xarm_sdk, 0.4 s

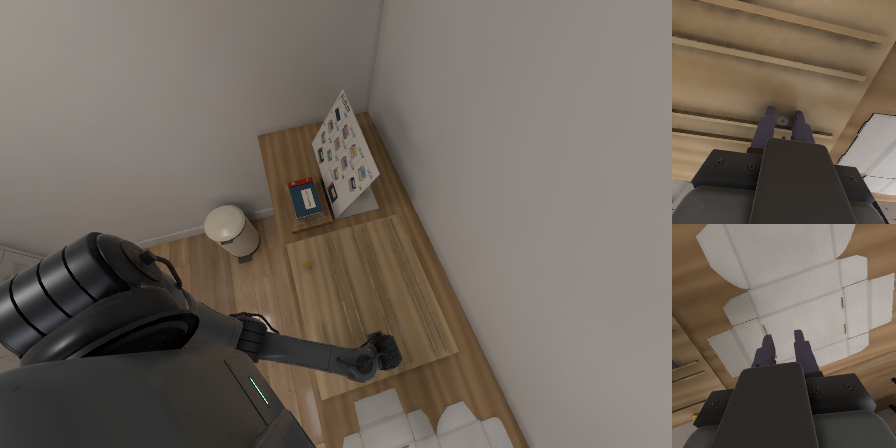R 139 -358 160, 3 -20 -98, -55 -82 15, 30. L 266 -72 20, 0 0 -100, -45 -89 0, 27. Base. Head 47 66. Camera 201 44 942, 28 30 -91, 73 -68 0
right.set_servo_cartesian([139.2, -357.7, 159.6, 171.2, -7.9, -32.6])
right.set_gripper_position(268)
left.set_servo_cartesian([265.5, -71.9, 20.0, -180.0, 0.0, -26.6])
left.set_gripper_position(242)
base.move(0.0, 0.0, 0.0)
head.move(46.9, 66.0)

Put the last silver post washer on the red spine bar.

right.set_servo_cartesian([139.3, -358.1, 159.8, 171.2, -7.9, -32.6])
left.set_servo_cartesian([265.5, -71.9, 18.0, -180.1, 0.1, -26.6])
left.set_gripper_position(104)
base.move(0.1, 0.0, 0.0)
